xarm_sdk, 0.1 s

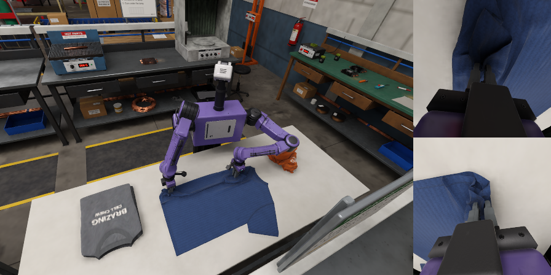R 342 -351 854, -1 0 -100, -98 -20 1, 14. L 306 88 848, 1 0 -100, 98 20 1, 14. Base. Camera 1033 -362 1909, -71 22 -67, 23 97 7
right.set_servo_cartesian([342.0, -350.6, 853.6, 179.6, 0.0, -78.2])
right.set_gripper_position(131)
left.set_servo_cartesian([305.6, 88.1, 848.4, 179.7, 0.0, 101.8])
left.set_gripper_position(122)
base.move(0.0, 0.0, 0.0)

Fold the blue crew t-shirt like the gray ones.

right.set_servo_cartesian([345.0, -349.7, 853.5, 179.7, 0.1, -78.2])
right.set_gripper_position(67)
left.set_servo_cartesian([309.5, 89.4, 848.3, 179.7, 0.0, 101.8])
left.set_gripper_position(59)
